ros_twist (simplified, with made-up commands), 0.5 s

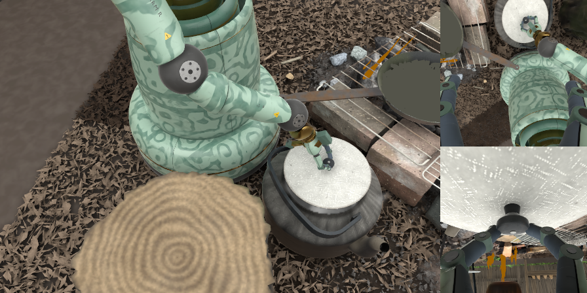R 420 119 247, 42 39 -82, -68 73 0, 19, tips 0 -16 96, 0 15 96. L 384 167 672, 0 0 -100, 0 -100 0, 83, tips 0 50 96, 0 -49 97. Camera 717 -276 977, -53 23 -82, 50 86 -8

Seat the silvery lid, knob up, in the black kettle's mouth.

right_twist: {linear: {x: 0.001, y: -0.003, z: 0.001}, angular: {x: 0.00, y: 0.00, z: 0.00}}
right_gripper: {position: 0.005}
right_thumb: {thumb_x: 0.000, thumb_y: 0.000, thumb_z: 0.000}
right_index: {index_x: 0.000, index_y: 0.000, index_z: 0.000}
left_twist: {linear: {x: 0.000, y: 0.000, z: 0.000}, angular: {x: 0.00, y: 0.00, z: 0.00}}
left_gripper: {position: 0.083}
left_thumb: {thumb_x: 0.000, thumb_y: 0.000, thumb_z: 0.000}
left_index: {index_x: 0.000, index_y: 0.000, index_z: 0.000}
